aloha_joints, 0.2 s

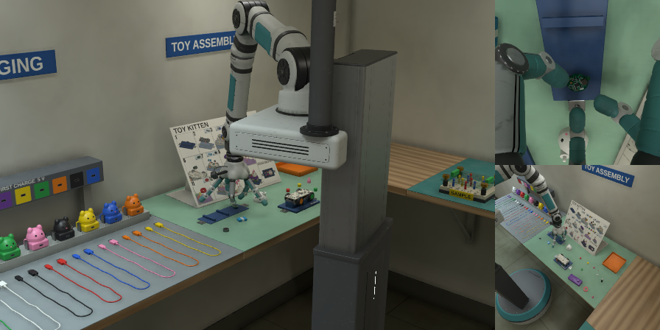R joints 38 66 99 1 15 30, 435 -297 31, 0 1 -100, 35 -94 -1, 36, tips 0 -27 133, 111 -36 131, 15 21 133, -15 20 133, -109 -35 133. Torso joints 871. Base. Camera -566 1475 811, 45 -84 -30, -88 -47 0
[0.672, 1.154, 1.733, 0.015, 0.257, 0.529, 0.23, 0.000, -0.027, 0.133, 0.111, -0.036, 0.131, 0.015, 0.021, 0.133, -0.015, 0.020, 0.133, -0.109, -0.035, 0.133, 0.871, 0.000, 0.000, 0.000]

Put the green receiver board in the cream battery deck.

[0.669, 1.187, 1.713, 0.001, 0.237, 0.512, 0.17, 0.000, -0.023, 0.133, 0.114, -0.037, 0.129, 0.012, 0.017, 0.133, -0.013, 0.017, 0.132, -0.113, -0.036, 0.129, 0.871, 0.000, 0.000, 0.000]
